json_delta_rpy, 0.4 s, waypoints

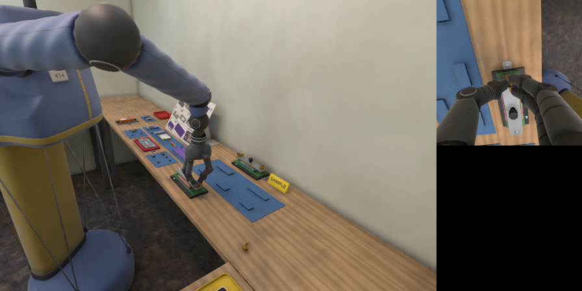R 696 -29 872, -1 0 -100, -83 -56 1, 1, tips 0 -13 175, 15 6 177, -15 15 178. Base. Camera 906 -870 1422, -14 90 -41, 98 17 5

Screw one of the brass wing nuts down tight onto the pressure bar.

{"arm": {"position": {"x": 0.4, "y": 0.5, "z": -0.9}, "rotation": {"roll": -0.7, "pitch": -0.1, "yaw": -42.9}, "thumb": {"thumb_x": 0.0, "thumb_y": 10.4, "thumb_z": -4.6}, "index": {"index_x": 0.0, "index_y": -2.2, "index_z": -1.1}, "middle": {"middle_x": 0.0, "middle_y": -15.2, "middle_z": -6.3}}, "base": {"forward": 0.5, "left": 0.4, "turn_left": 0.0}}
